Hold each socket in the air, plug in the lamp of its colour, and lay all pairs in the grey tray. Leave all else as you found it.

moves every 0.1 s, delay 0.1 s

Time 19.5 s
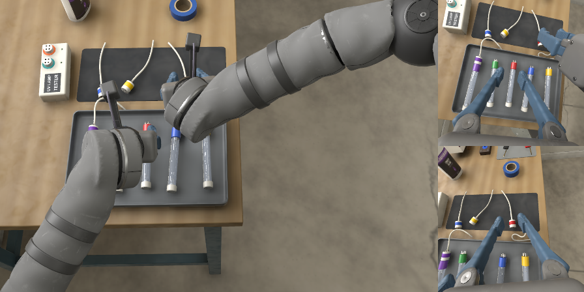C566 R482709382489574567599500517033e562619345 L461707350498585553600501503034e424673243

hold
hold
hold
R499512504 L500512503
R498523507500501500500 L500523506e504508499
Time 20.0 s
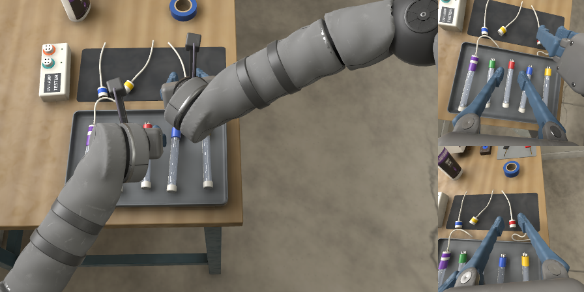C566 R482709382488574567598500517033e562619345 L462708351498586551600500503034e424671246

R498530509 L500529507500500499500e505509499
R498526508 L500526507e504507499
R499519506 L500520505e503506499
R500515505 L501515504e503505499
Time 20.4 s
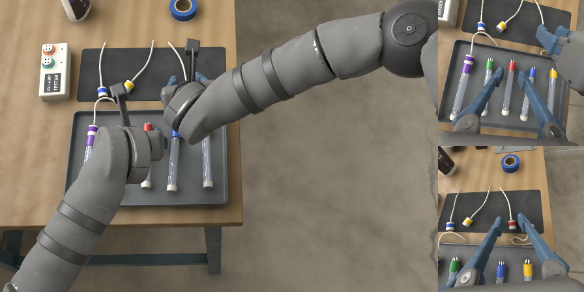C566 R482717385489574567599500516033e560626344 L462717353499586551600500503034e426674246

R500509503 L500509502e502503499
hold
hold
R500501500500500500467 L500501500500500500466
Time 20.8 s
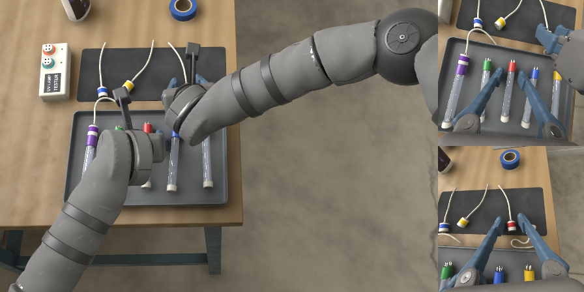C566 R482720386489573567599500516033e560629344 L462720354499586551600500502034e427675246

hold
hold
hold
hold
hold
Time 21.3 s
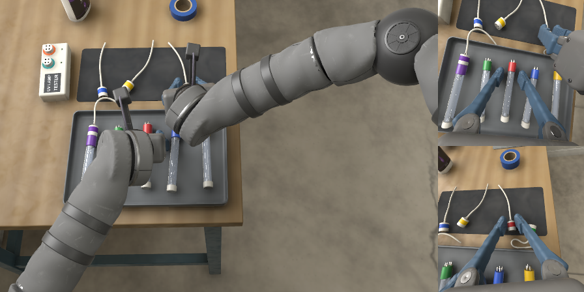C566 R482720386489573567599500517017e560629344 L462720354499586551600500502034e427675246

hold
L500500500
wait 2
R499492501499500504500 L500491500500500496500e494492499
R497483501497501510500 L501483500500499491500e490486497
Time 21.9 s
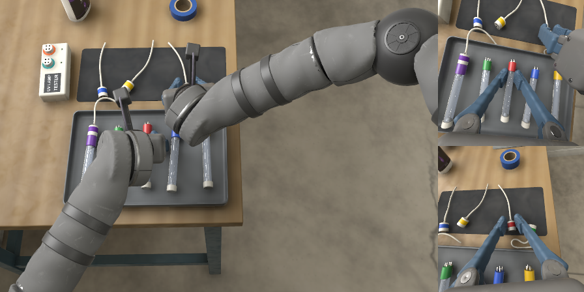C566 R482720386489573567599500516017e560629344 L462721354499586551600500502013e427675246

R494476501495502518500 L502477500500498483500e489487493
R491475500493502525500 L503477500500497476500
R489476501493503530500 L503478500500496470500
R487477501492503532500 L503477500500496468500
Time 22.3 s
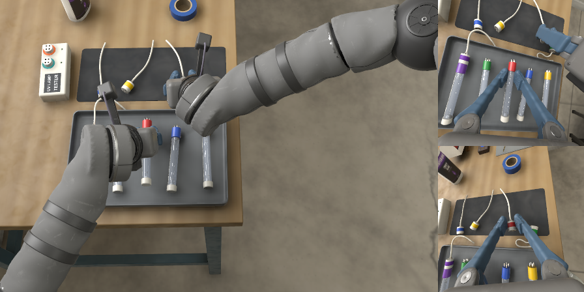C566 R480714386477573564597518514017e567625348 L463714354512585551599483505013e424671244

R485478501492503533500 L504476500500496468500
R484479501492502533500 L504476500500496468500
R483480500493502533500 L504476500500496468500
R481480500493503533500e532532507 L504476500501496468500
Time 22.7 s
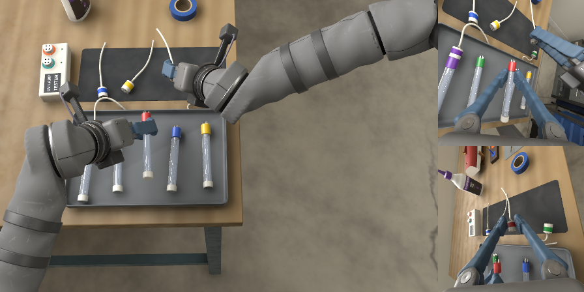C566 R475706386453566559584554507017e581627354 L464706353540576551585448510013e424674239

R480481499493503533500e527539503 L503476501501496468500
R480481498493503533500e524545499 L503477502500496468500
R481482495493503533500e522553494 L503476504500496468500
R482483492493503533500e518558489 L503477506500496468500
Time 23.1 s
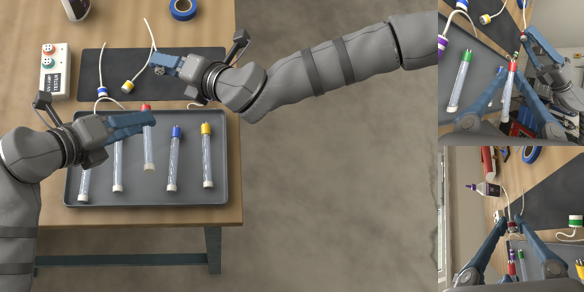C566 R469699386433549556558582498017e590639355 L465698354563556554559420513013e427679237

R487486489494503531500e516558485 L502482509500496471500
R492490487495502527500 L500488511500497475500
R496494489497501519500 L499494513500498483500
R499497492 L499498512
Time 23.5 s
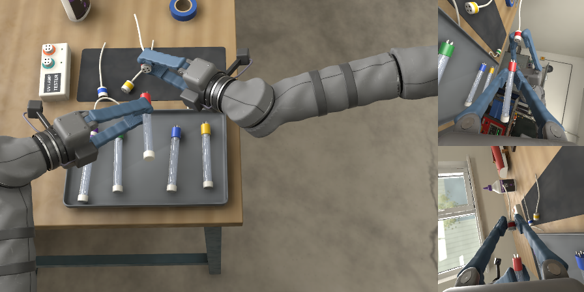C566 R464695384422529556529595490017e596657351 L466692356575534556530406516013e432685238

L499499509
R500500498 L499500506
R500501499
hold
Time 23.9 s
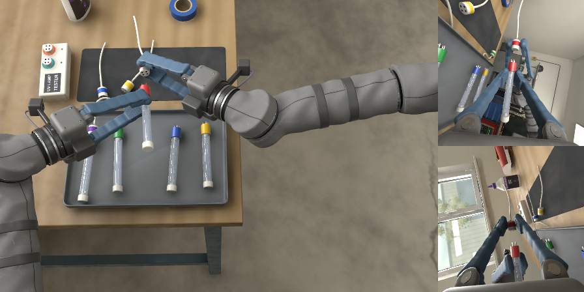C566 R463693381420520556516598488017e597663349 L466691360578525557519403516013e434686242

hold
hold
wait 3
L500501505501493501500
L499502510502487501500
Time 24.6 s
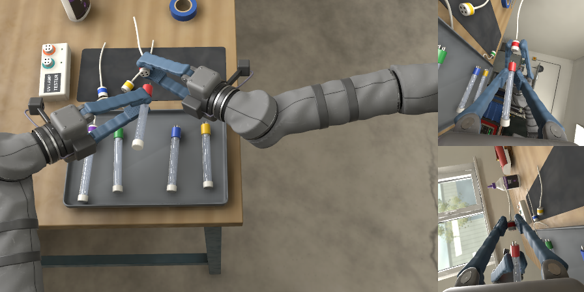C566 R463694381420520556516598488017e597663349 L466691360578526557520403516013e434686242

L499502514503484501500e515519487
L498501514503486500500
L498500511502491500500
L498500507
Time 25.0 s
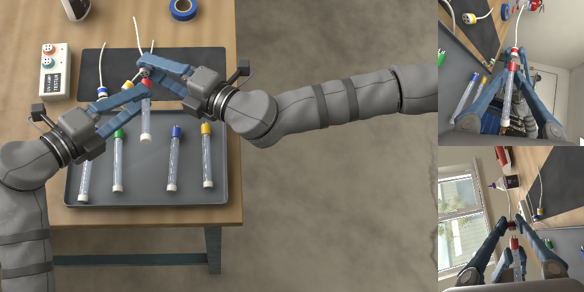C566 R463694381420520556516598488017e597663349 L465692364568525569518403517013e438690238

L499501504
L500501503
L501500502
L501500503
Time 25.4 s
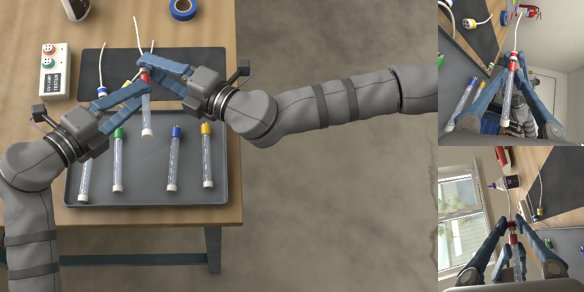C566 R463694381420520556516598488017e597663349 L465692366565524572518403517013e439691239

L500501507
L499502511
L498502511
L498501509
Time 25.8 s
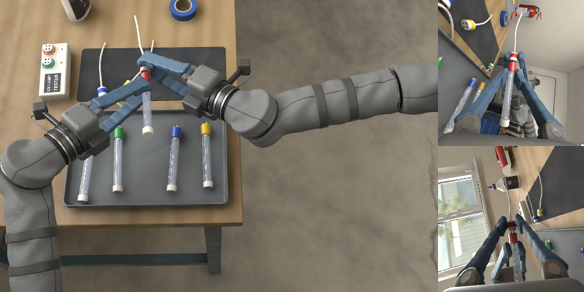C566 R464694382420520557517598488017e597663349 L465692367566524571518403517013e439691240

hold
hold
hold
L498502509
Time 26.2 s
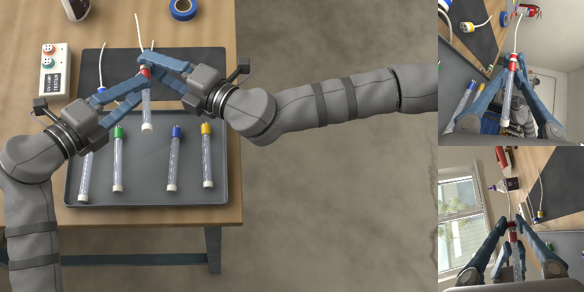C566 R463694383420520557517598489017e597663349 L465692369566524571518403517013e439691242

L497502513
L497502513
L498502507
L499500496
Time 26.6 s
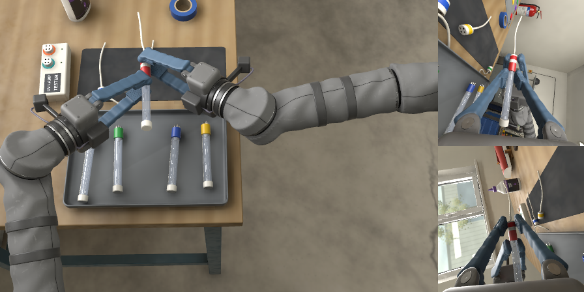C566 R464694384421520558517598489017e597663349 L465692371567524571517403517013e440690244

L501499488
L501498488
L502499493
hold
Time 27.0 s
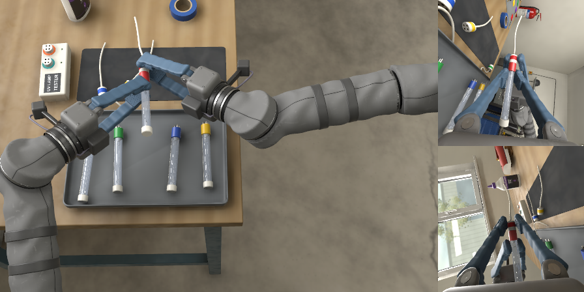C566 R463694380419520556516598488017e597663349 L465692367565525572518403517013e439691240

hold
R500500502500501500519
hold
hold
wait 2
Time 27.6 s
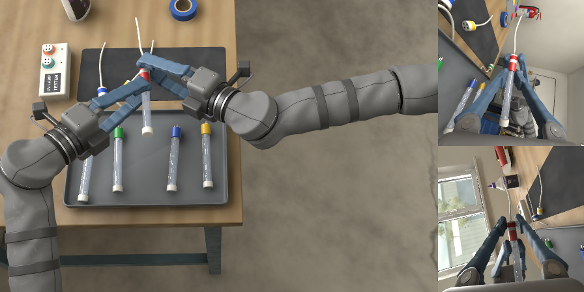C566 R463694381420520556516598488028e597663349 L465692367565524572518403517013e439691240

hold
R502500500 L499500499500500501500
R514499502500500497500 L495501493500501504500
R527498504500501493500 L491504486500502509500
R533497505500502485497 L491507480501504518500
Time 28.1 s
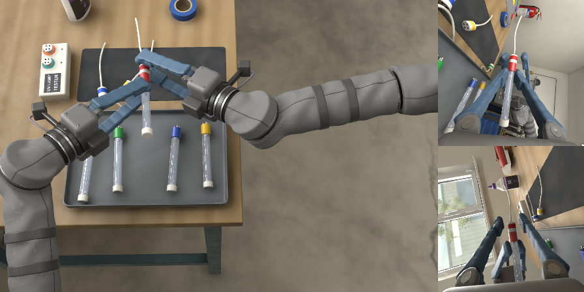C566 R464694381420520556516598488036e598663349 L465692367565525572518403517013e439691239

R530499503500503477500e506453518 L493510478501505525500
R527501502501504470500 L496513478501506531500
R527503501501504466500 L498515480501506533500e480482484
R529506500501504464500 L501517481501507533500
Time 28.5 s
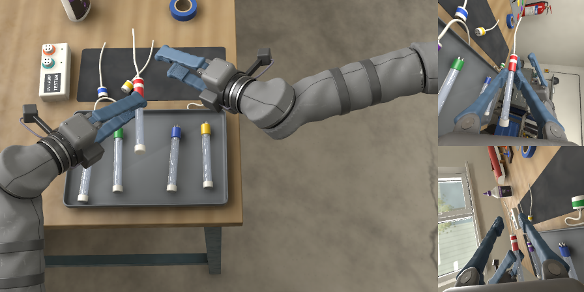C566 R475693382428537559538592488034e602650355 L462695359560540569544411514013e432686233

R529507499500505464500 L502518483501507533500
R528509497500505464500 L502519484501507533500
R526511495501505464500 L502520486501506534500
R523515493501505464500 L501522488501506534500
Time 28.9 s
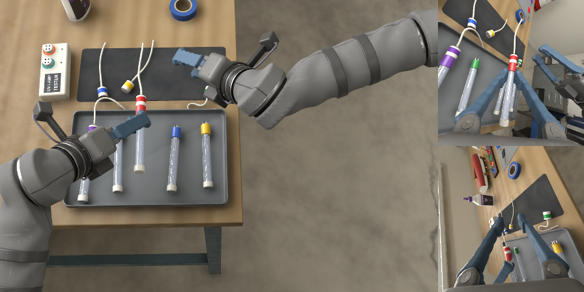C566 R485695382452562562570570486033e596634357 L462701353545560566576435507013e426680229

R519519492501505464500e447478487 L501522490502506533500
R512522492501505464500 L500522492501506531500
R508523493501505464500 L500521494501505529500
R504523495501505467500 L500521496501504522500
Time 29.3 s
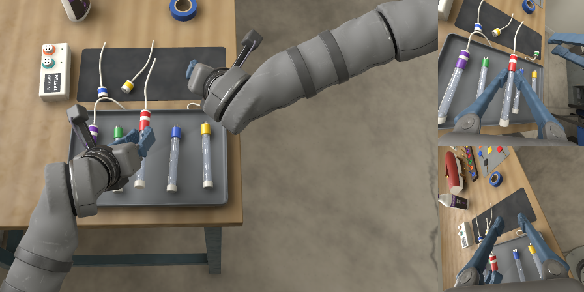C566 R492701380484574565592535482033e580626354 L463709350523572565595470500013e423676228

R503519498501504472500 L500523497501503514500
R501513499500503481500 L500521497500501507500
L500519498500500503510
L501512499
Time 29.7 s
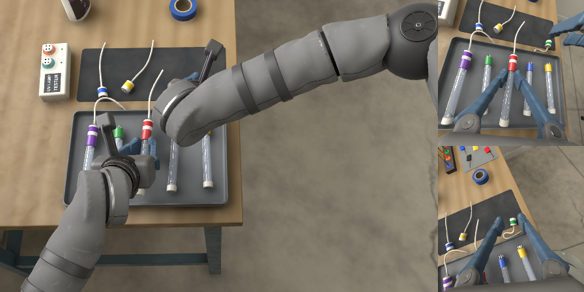C566 R493708379513575565597502478033e562629345 L462717348510575565599491496013e424677229

hold
hold
hold
hold
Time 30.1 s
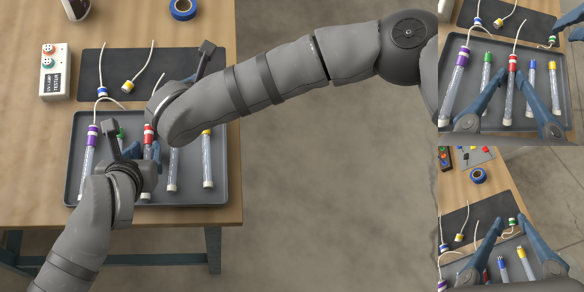C566 R493709379516574565597500477033e560629344 L463720348509575565600492496023e425678229

hold
hold
hold
R501511504 L495484496499499501500
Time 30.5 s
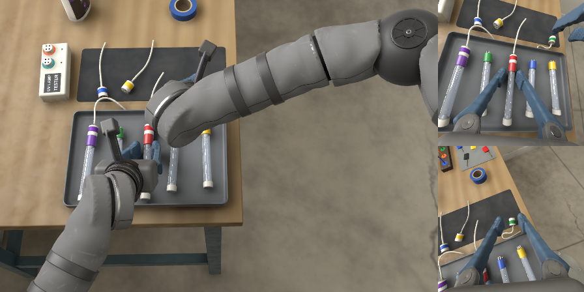C566 R493709379515574565597500477033e560629344 L463720348509575565600491496023e425678229

R502522507 L489468492498498502511
R502529509 L476459493496496504500
R501526508501500500500 L466466497494494505500
R501520506 L464483503493494505500
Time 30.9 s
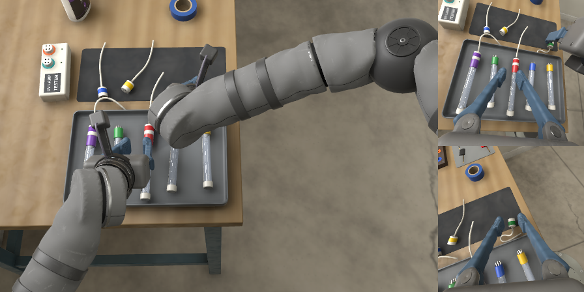C566 R494714381516574565597500477033e560633344 L459711346506576564600494498023e422673229

R501515505 L470499507494495505500
L482506506496496503500
R501504502500500501500 L492505504498498502500
hold
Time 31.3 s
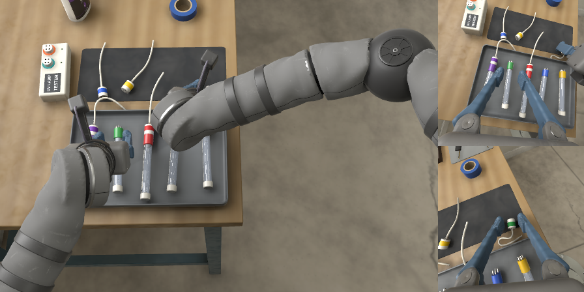C566 R494720382516574566597500477033e560638343 L448708348497581559600499505034e419668233

hold
hold
R500501500 L500512503
L500523507
L500529508
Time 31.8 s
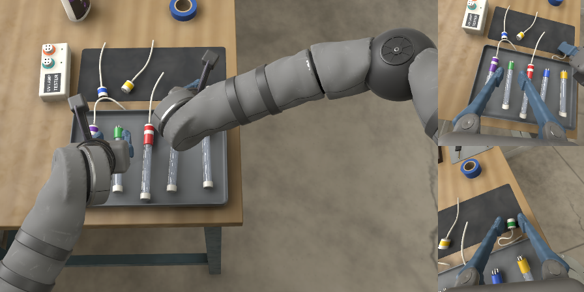C566 R494720382515574565597500477033e560638343 L448709348497581558600500506034e420669234

L499525508
L500520506
L500515504
L500509503
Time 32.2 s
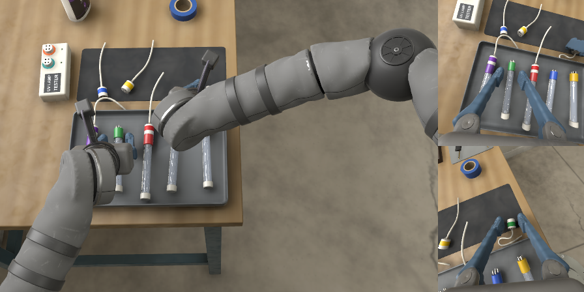C566 R494720382515574565597500477033e560638343 L448718351497581558600500506034e422673235

L500504501
hold
R500501500500500500490 L500501500500500500466
R500501500500500500490
R500501500500500500490
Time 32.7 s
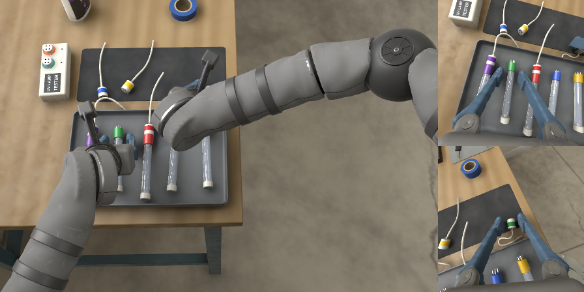C566 R494720382515574565597500477033e560638343 L448720352497581559600500506034e423674235

hold
R500501500500500500490
R500500500500500500477
hold
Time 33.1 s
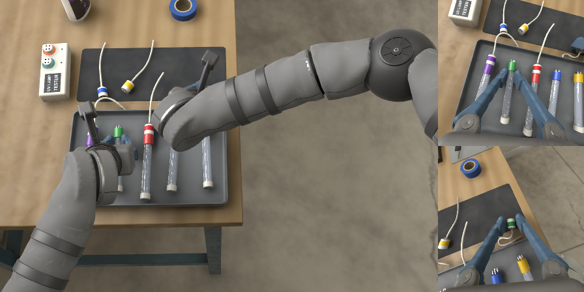C566 R494720382516574565597500477023e560638343 L448720352497581558600500506013e423674235

hold
hold
hold
R500488501500495500500 L501490499501504501500
R501477500500489500500 L502480499502510502500
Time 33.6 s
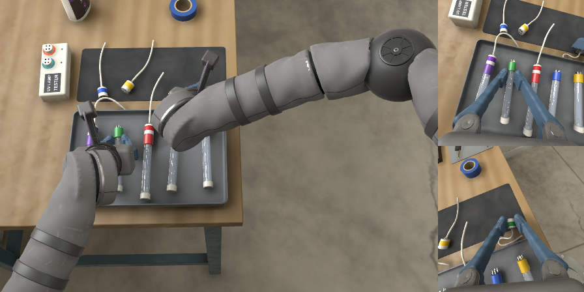C566 R494720382515574565597500477018e560638343 L448720352497581558600500506013e423674235

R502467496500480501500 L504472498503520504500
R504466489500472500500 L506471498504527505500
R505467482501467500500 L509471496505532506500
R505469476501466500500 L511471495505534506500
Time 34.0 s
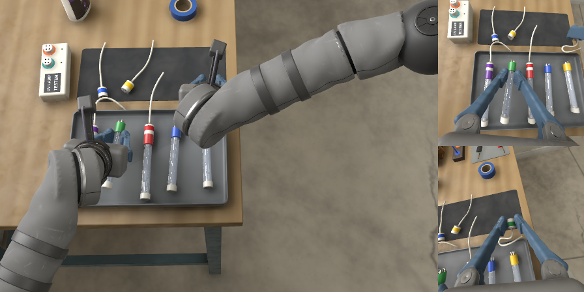C566 R495710380498574568600501502018e569630349 L450712351507579561598505482013e420669233

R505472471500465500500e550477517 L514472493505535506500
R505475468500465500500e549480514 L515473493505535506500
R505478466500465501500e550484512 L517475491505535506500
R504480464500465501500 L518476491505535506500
